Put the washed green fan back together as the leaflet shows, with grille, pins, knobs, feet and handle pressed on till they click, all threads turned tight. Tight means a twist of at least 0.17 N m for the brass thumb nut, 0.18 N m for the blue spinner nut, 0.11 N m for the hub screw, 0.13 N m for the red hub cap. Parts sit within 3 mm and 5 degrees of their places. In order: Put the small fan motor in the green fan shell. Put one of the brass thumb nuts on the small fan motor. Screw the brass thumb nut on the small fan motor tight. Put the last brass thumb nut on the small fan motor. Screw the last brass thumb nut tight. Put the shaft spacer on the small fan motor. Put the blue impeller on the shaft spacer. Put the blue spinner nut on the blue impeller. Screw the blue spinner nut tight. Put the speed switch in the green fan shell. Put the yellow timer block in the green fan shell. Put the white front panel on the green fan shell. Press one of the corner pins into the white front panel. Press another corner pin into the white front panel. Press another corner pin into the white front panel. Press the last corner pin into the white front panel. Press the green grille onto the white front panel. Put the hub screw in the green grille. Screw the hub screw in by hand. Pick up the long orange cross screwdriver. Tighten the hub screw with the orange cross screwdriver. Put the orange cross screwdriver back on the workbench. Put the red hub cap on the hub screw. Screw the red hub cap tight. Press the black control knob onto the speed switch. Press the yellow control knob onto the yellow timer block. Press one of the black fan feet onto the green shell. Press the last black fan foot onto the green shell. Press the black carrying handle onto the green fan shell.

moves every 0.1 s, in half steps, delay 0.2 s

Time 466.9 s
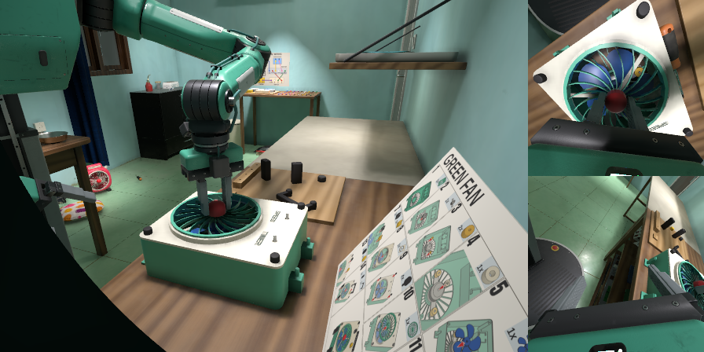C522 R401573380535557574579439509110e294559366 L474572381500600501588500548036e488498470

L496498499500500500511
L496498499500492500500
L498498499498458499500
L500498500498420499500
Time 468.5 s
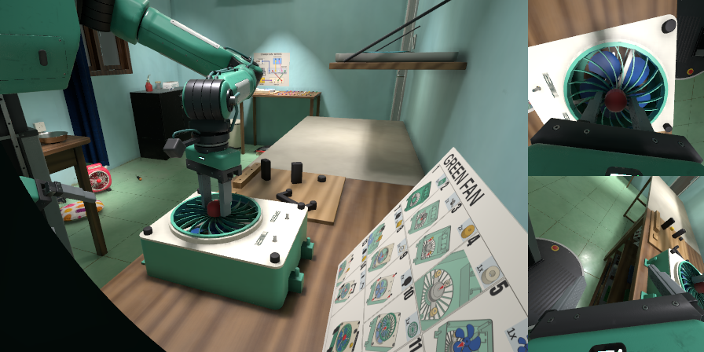C522 R401573380535557574579439509110e293559366 L474571381500600499413500549047e481513473

L498498499500396500500
L498496499500396500500
L498498499500398500500
L498498499500398500500
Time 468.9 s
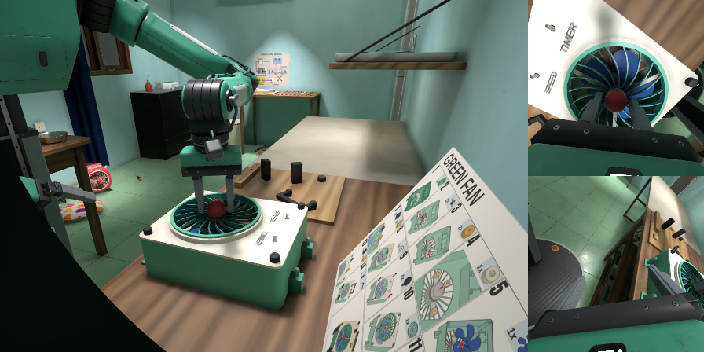C522 R401573380535557574579439509110e294560366 L474571381500600500406500466047e478519473

L498498501500396500500
L498498501500396500500
L498500499500396500500e477530494
L498500499500396500500
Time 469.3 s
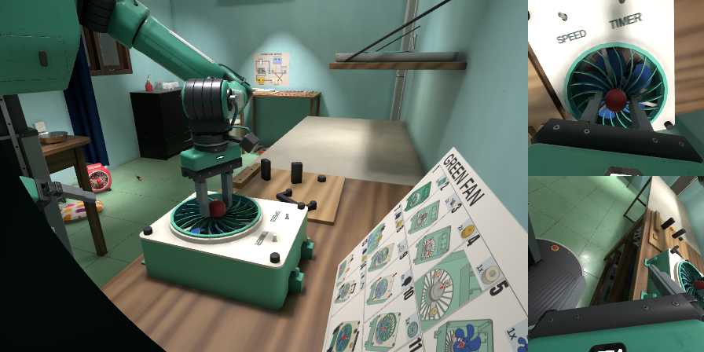C522 R401573380535557574579439509110e294560366 L474571381501600500447500415047e473526473

L498498499500398500500
L498498501500398500500
L498498499500396500500e470534490
L498498499500396500500e485516494
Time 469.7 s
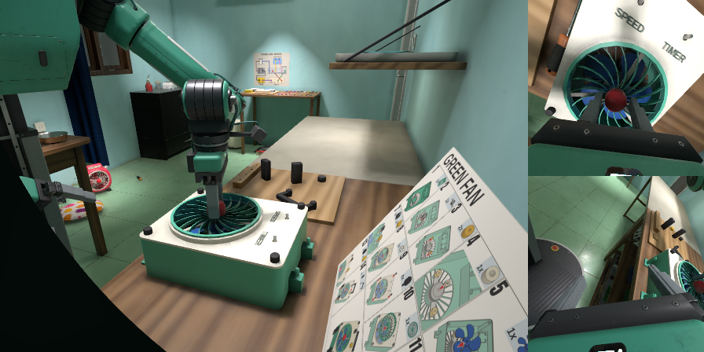C522 R401573380535557574579439509110e294560366 L474571381500600501520501402047e467533471

L498498499500398500500e487512494
L499498502500404500500
L498500501500438500500
hold
